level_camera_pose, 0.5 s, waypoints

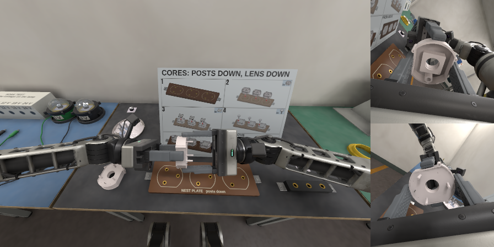R 3 269 163, -99 -7 -8, 0 -71 71, 75. L -12 269 163, 100 -7 -7, -10 -70 -70, 60. Base. Head 0 46. Camera 1216, 0 72 70, 100 0 0
R501567291401493492500429571075 L497567291600493493490430430060 B500500500 E500500

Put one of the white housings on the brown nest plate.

R501567291401493492500429571089 L497567291600493493490430430050
